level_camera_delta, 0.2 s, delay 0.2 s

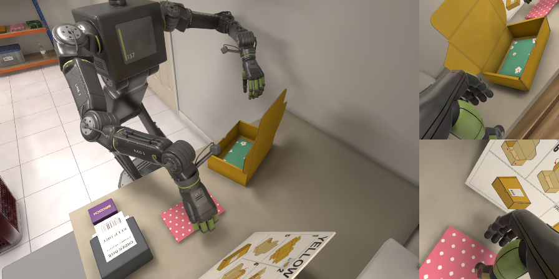R -17 606 339, -8 97 22, 58 23 -78, 42, tips 15 18 124, 21 75 125, 4 76 125, -12 76 121, -28 78 109. L 172 506 859, 2 100 -10, -28 10 96, 49, tips 15 -15 124, 21 -79 126, 4 -79 126, -13 -80 122, -28 -82 110. Base. Camera 1460, 0 67 74, 100 0 0

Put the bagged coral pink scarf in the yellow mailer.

R498525503500500500500t500500500i500500500l500500500 L500500500500500500501t500500500i500500499m500500500l500500500
